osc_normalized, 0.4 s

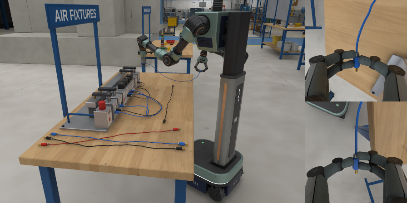R 322 -286 37, 13 1 -99, 90 42 12, 5, tips 0 -12 129, 12 8 131, -12 10 131. L 643 114 134, 27 -32 -91, -62 66 -42, 6, tips 0 13 130, 12 -8 130, -12 -11 131. Base. Camera -778 1575 584, 62 -69 -37, -74 -67 -1

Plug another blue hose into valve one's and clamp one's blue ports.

[0.282, 0.091, 0.055, -0.066, -0.086, 0.395, 1.00, 0.000, 0.000, 0.000, 0.000, 0.000, 0.000, 0.000, 0.000, 0.000, -0.182, 0.057, 0.429, -0.296, -0.347, -0.150, 1.00, 0.000, -0.014, -0.009, 0.000, 0.014, -0.006, 0.000, 0.014, -0.011, 0.000, 0.000, 0.000]
